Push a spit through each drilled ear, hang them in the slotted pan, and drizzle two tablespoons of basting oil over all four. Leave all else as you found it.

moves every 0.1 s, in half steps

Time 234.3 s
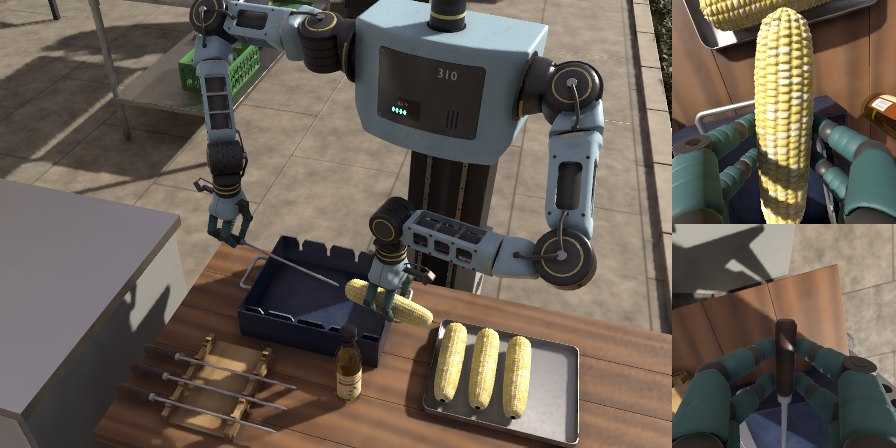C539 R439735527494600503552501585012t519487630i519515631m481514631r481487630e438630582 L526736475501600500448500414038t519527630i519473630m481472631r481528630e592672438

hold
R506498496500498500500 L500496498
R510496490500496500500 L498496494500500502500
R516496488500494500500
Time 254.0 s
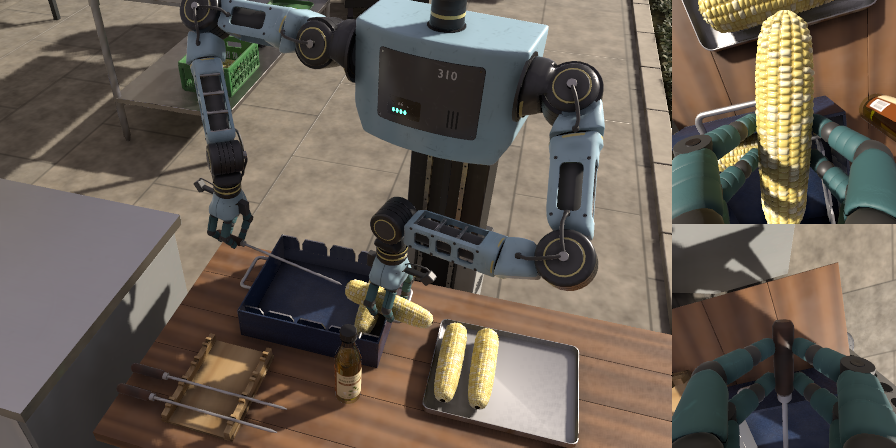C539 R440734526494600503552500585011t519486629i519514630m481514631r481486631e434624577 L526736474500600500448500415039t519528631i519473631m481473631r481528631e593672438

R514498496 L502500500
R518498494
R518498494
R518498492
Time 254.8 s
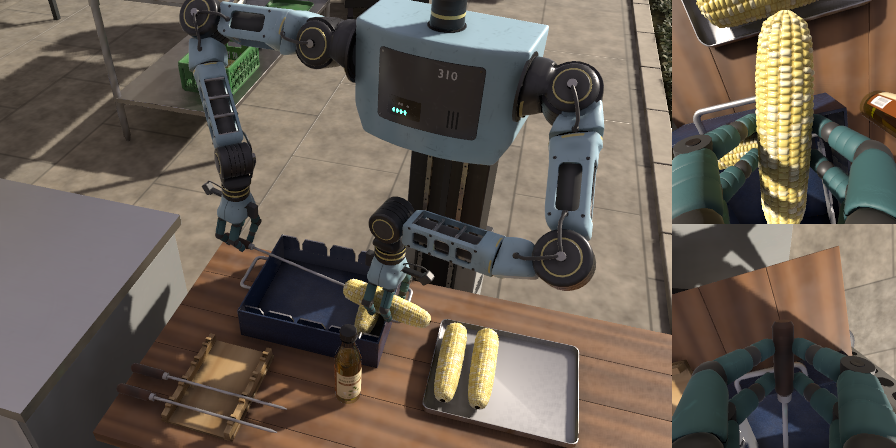C539 R445734523494600503552500585011t518486630i519514630m481514631r481486631e434627576 L525736475500600500448500415039t519528631i519473631m481473631r481528631e592672438

R536498481 L464498523
R547498475 L449496531
R557498469 L441496539
R563498465 L433496543
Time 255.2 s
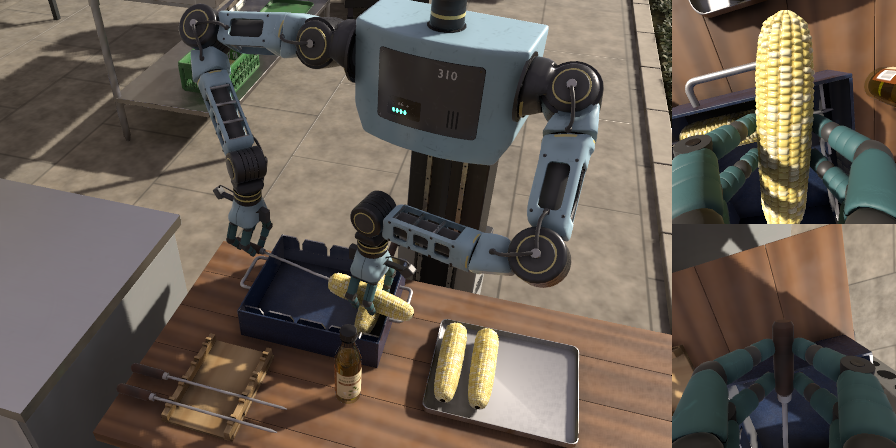C539 R452734519494600503552500585011t518486630i519513630m481514631r481486631e433633574 L516736480500600500448500415039t519528631i519473631m481473631r481528631e584674442

R565498463 L431498545
R563498465 L433498543
R559498467 L439496541
R547498475 L453496533
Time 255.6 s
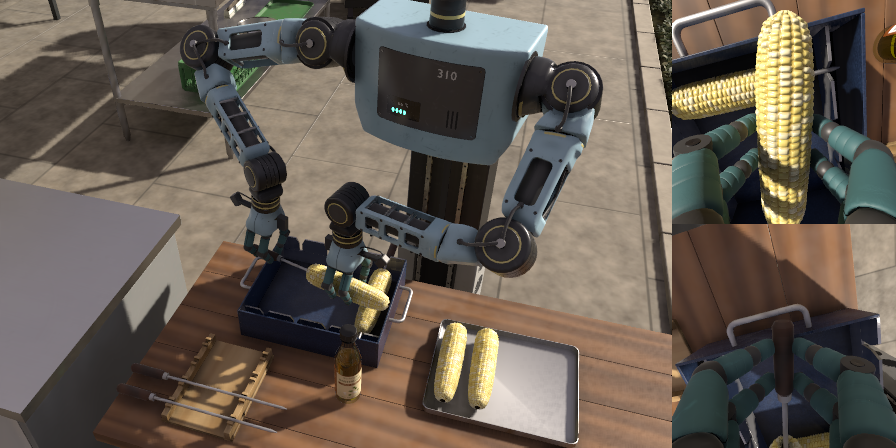C539 R462734513494600503552500585011t518486630i519513630m481514631r481486631e433642570 L504736487500600499448500415039t519528631i519473631m481473631r481528631e572675449

R534498481 L466498523t500495499i500509498m500509498r500490498
R522498490 L482500514t500498500i500503500m500503500r500497500
Lt500501500i500499500m500499500r500501500
Lt500503500i500497500m500497500r500503500
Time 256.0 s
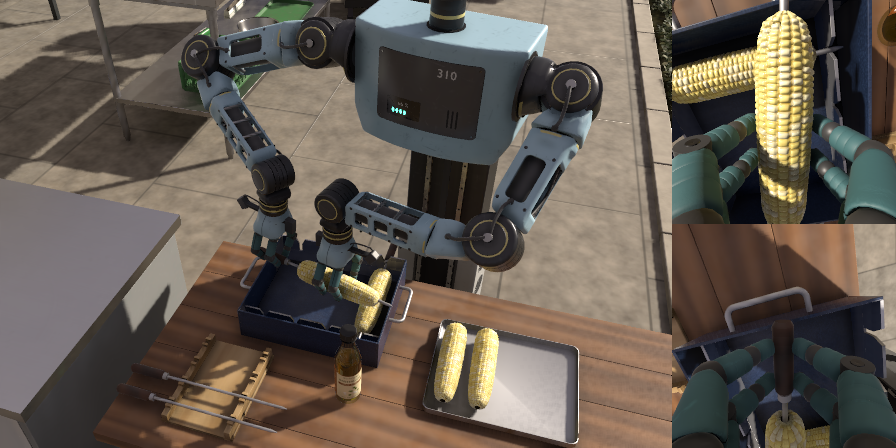C539 R465734511494600503552500585011t518486630i519513630m481514631r481486631e433646568 L501737490500600499448499415042t519529631i519471631m481471631r481530631e567675452

Lt500505500i500495500m500495500r500505500
Lt500509500i500491500m500491500r500509500
Lt500508500i500491500m500491500
Lt500505500i500495500m500495500r500505500
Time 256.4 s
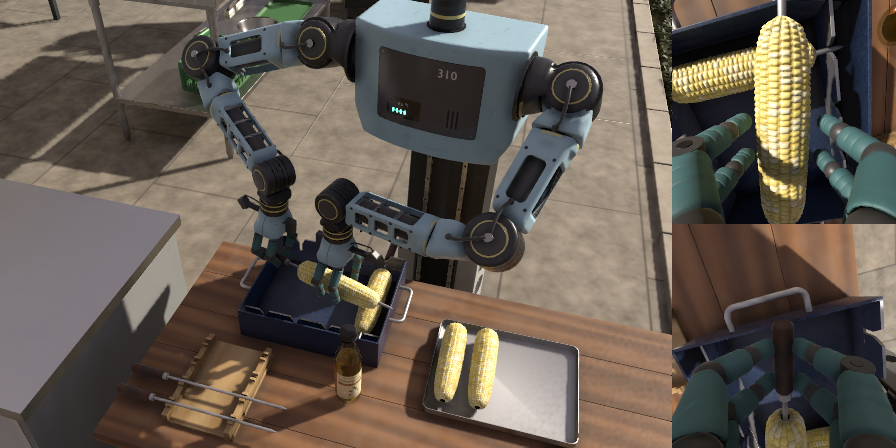C539 R465734511493600504552500585011t518486630i519513630m481514631r481486631e434647568 L501736490500600499448499415059t519538631i519463631m481462631r481538631e567675452

Lt500501500r500501500
hold
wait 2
L504484502
R506498502498502496500 L504468502
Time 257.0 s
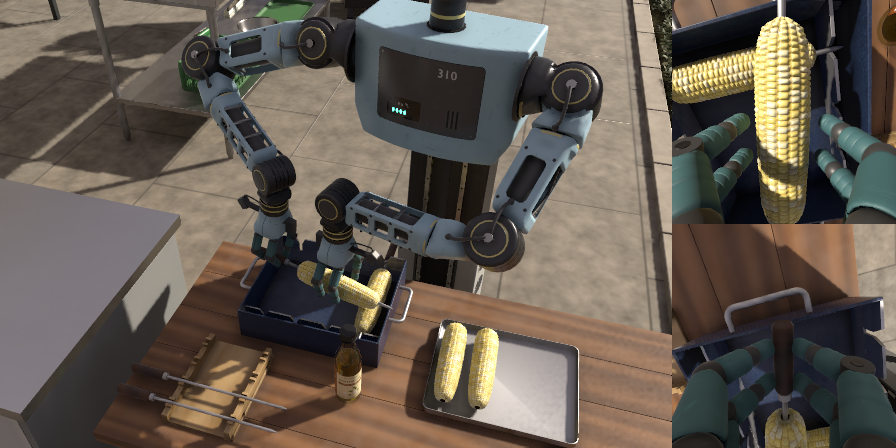C539 R465734511493600504552500585011t518486630i519513630m481514631r481486631e434647567 L501736490500600500448499415060t519538631i519462631m481462631r481538631e567675452

R518498508502510494500 L504446500500502500500
R532498517504522490500e500498496 L510436496500504500500t500496500i500504500m500504500r500496500
R551496527510538484500e500500496 L530442487500514500500i500506500m500506500r500494500
R565496537512550480500 L553462475500526500500i500504500m500504500r500497500
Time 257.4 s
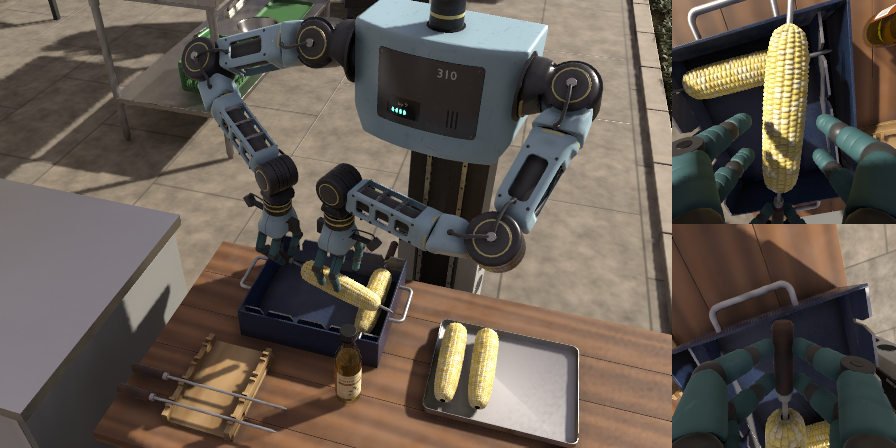C539 R469735513498600507561496579011t518486630i519513630m481514631r481486631e434647567 L502726489499600500446499416055t519535631i519464631m481464631r481535631e567672449

R577496542514558476500 L571488465500536498500t500497500i500505500m500505500r500495500
R579496546514560476500 L581506462500540498500t500499500i500499500m500500501r500501500
R579496546513560474500 L585516460500542498500i500499500m500499500r500501500
R577498548511558474500 L585518460500542500500r500501500
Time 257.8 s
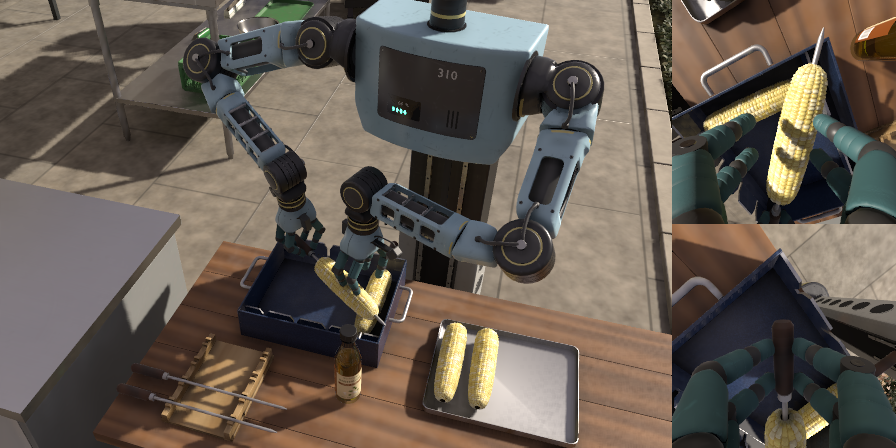C539 R482734520514598514583481553011t518486630i519513630m481514631r481486631e434648568 L514726483499600500429499430051t519533631i519466631m481467632r481534631e578670440

R577498548507560472500 L585520460500542498500
R577498548505560472500t500523488r500540470 L585518460500542498500
R579498548503560472500 L585518460500542498500
R579498548501558472500 L585518460500542498500
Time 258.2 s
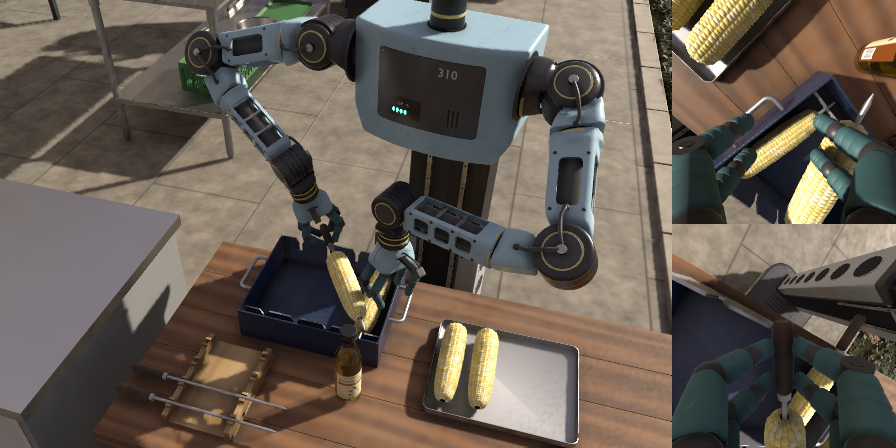C539 R496735528533594510592466520011t518486630i519513630m481514630r481486631e435644572 L528729476500600500413500450051t519534631i519466631m481466631r481534631e592666433

R577498548499558472500 L585518460500542500500
R577500548497560472500 L585520460500542498500
R573512545495558474500 L585520460500542500500
R567528543494552476500 L583520458498540498500
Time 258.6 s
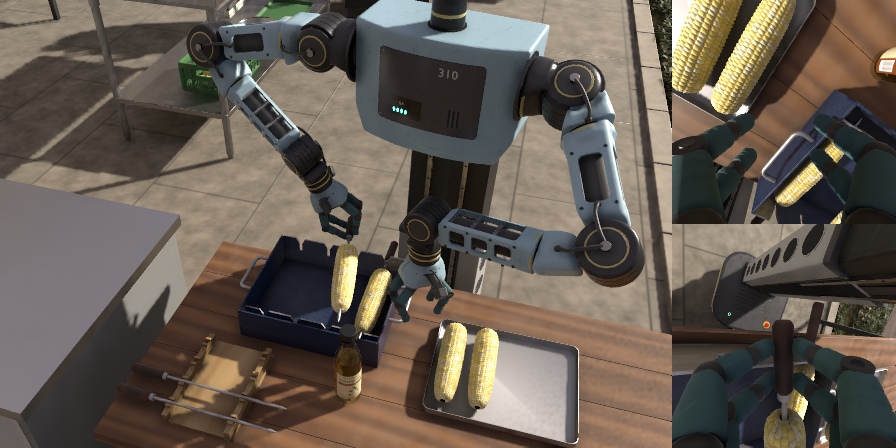C539 R509735535548588496587452488011t518486630i519513630m481514630r481486631e436640576 L542732468500600500404500473051t519534631i519466631m481466631r481534631e606661430

R547552531494534482500 L583520460498540500500
R528570519 L583518460500542498500
R510568508 L583518460500542500500
R502556502 L585518458500542498500
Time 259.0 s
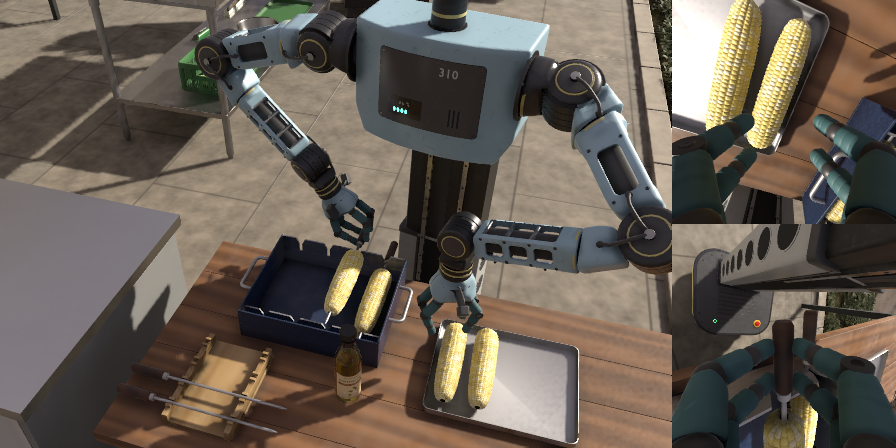C539 R515745539554583487580445476011t518486630i519513630m481514630r481486631e439648578 L556736461500600500400500497051t519534631i519466631m481466631r481534631e621654430

R500542500 L585520460500542500500
R500534500e506524492 L583518460500540498500
R502528500e504520492 L573516467500536500500
R500522500 L557512473498528500500
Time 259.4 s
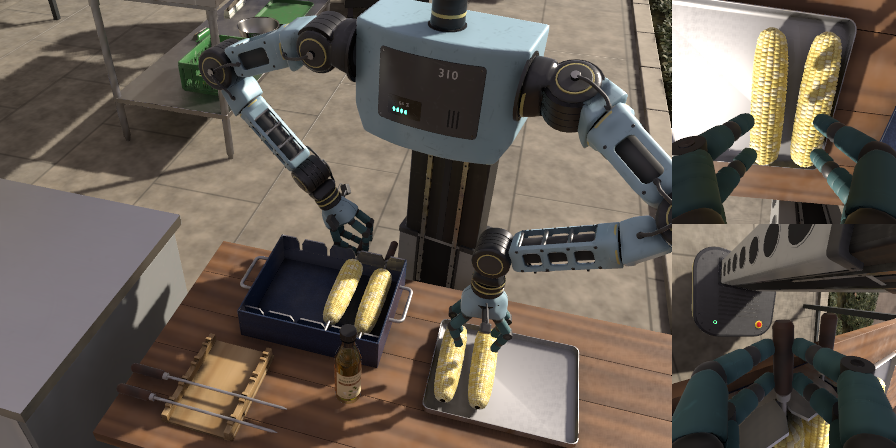C539 R515752539554583487580445476011t518486630i519513630m481513630r481485631e440653576 L570739454500600500402500521051t519534631i519466631m481466631r481534631e634647433

L536508485498518500500
R500506500
hold
hold
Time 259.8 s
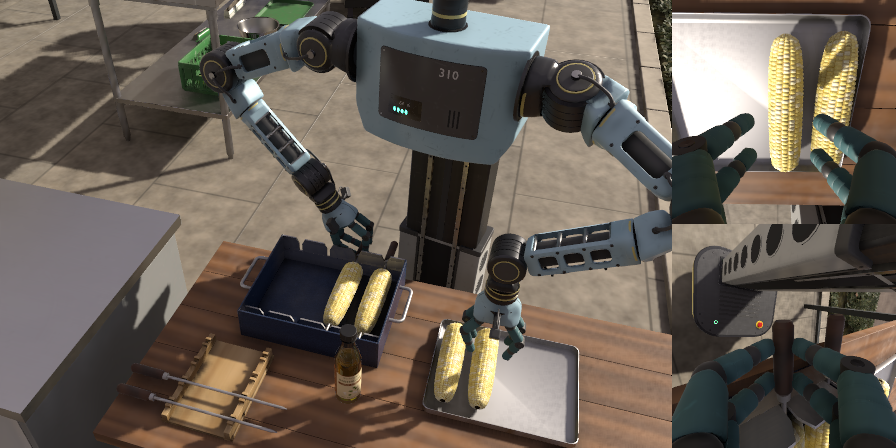C539 R515754539554583487580445476011t518486630i519513630m481514630r481486631e440654576 L574740452500600499404500529051t519534631i519466631m481466631r481534631e637646435

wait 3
L500498502
hold
hold
R502500500498500502500t500512495i500478488m500477488r500524488
Rt500501500i500501500m500499500r500499500 L500500500
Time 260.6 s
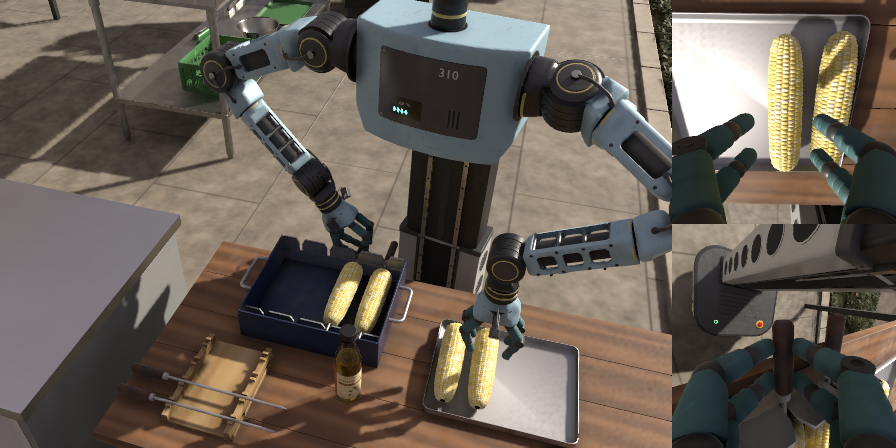C539 R515754539553584487580445476012t518485630i519514630m481514630r481485631e440654576 L574740452500600499404500529051t519534631i519466631m481466631r481534631e637646435

Rt500498500i500502500m500502500r500498500
Rt500496500i500504500m500504500r500497500
Rt500497500i500502500
hold
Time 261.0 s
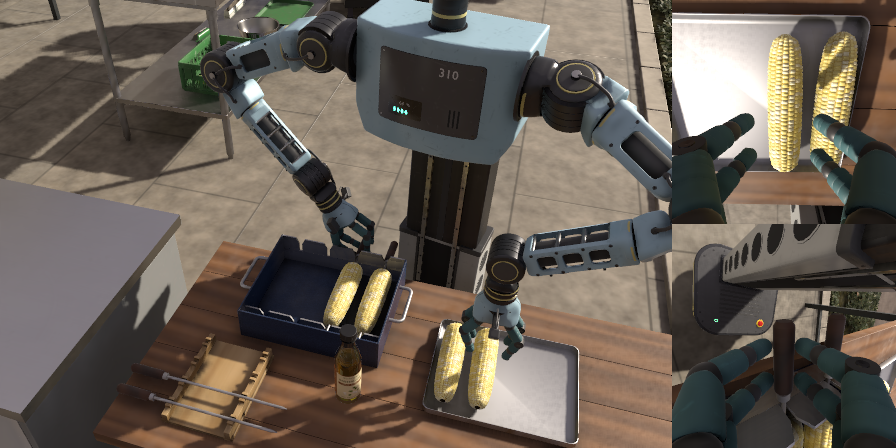C539 R515754539553584486580445476020t518482630i519518631m481518631r481482631e440654576 L574740452500600499404500529051t519534631i519466631m481466631r481534631e637646435

Rt500501500i500502500m500502500r500497500
Rt500499501m500502500
R494492504t500496501i500505500m500504500r500496500
R484474508m500504500
R474446505t500496501i500504501m500504501r500497500
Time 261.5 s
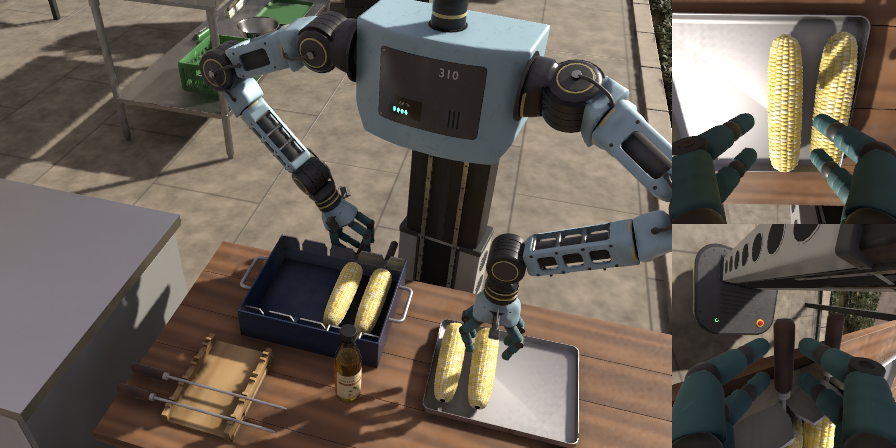C539 R514753539553584486580445476026t518479631i519521631m481521631r481478631e440652576 L574740452500600499404500529051t519534631i519466631m481466631r481534631e637646435

R470414501500498502500t500497500m500503500
R452410481500488508500t500498500i500502500
R427428449502472516500i500501500m500501500
R402454420502458524500
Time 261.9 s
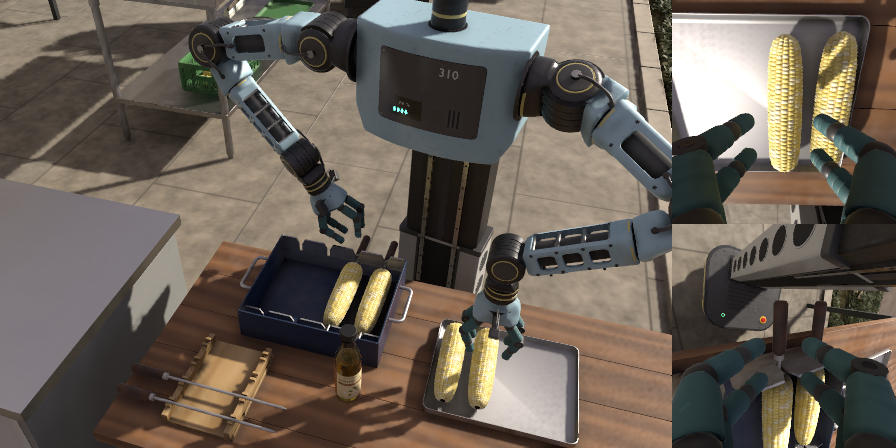C539 R506739537550586489584449481031t518476631i519524631m481524631r481476631e435639577 L574740452500600499404500529051t519534631i519466631m481466631r481534631e637646435

R388472402501448526500
R382482396501446528500
R380490394499446530500
R378492394497446532500
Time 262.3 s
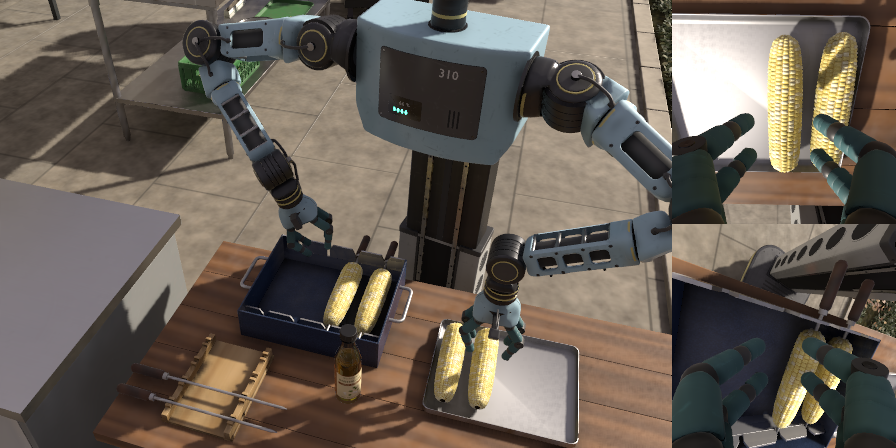C539 R486736520537593503593463508032t518476631i519524631m481524631r481476631e434641572 L574740452500600499404500529051t519534631i519466631m481466631r481534631e637646435

R378494394495446532500
R378494394493446532500
R378496396491446532500e495540438
R378498396487446530500
